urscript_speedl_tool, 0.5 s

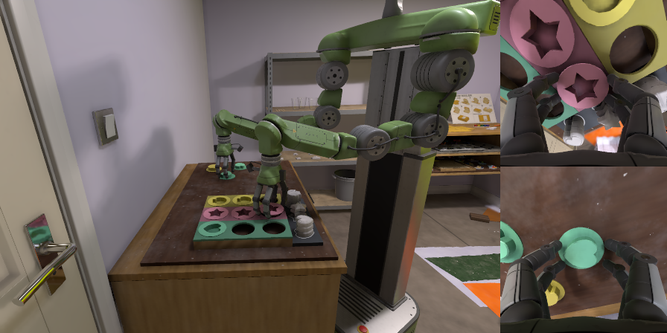R -127 420 1140, 0 100 0, -29 0 -96, 63, tips 18 -39 147, 18 40 147, -18 39 147, -18 -39 147. L 57 392 728, 0 100 0, 59 0 81, 70, tips 18 42 147, 18 -44 147, -18 -44 147, -18 42 147. Base. Camera 456, -1 33 95, 100 3 0

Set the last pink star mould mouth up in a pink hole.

speedl(in_tool([0.000, -0.001, 0.007, 0.00, 0.00, 0.00]), a=5) # right
rq_move(126) # right
set_thumb([0.000, 0.000, 0.000]) # right
set_index([0.000, 0.000, 0.000]) # right
set_middle([0.000, 0.000, 0.000]) # right
set_ring([0.000, 0.000, 0.000]) # right
speedl(in_tool([-0.002, 0.000, 0.005, 0.00, 0.00, 0.00]), a=5) # left
rq_move(143) # left
set_thumb([0.000, 0.000, 0.000]) # left
set_index([0.000, 0.000, 0.000]) # left
set_middle([0.000, 0.000, 0.000]) # left
set_ring([0.000, 0.000, 0.000]) # left
set_base([0.000, 0.000, 0.000])
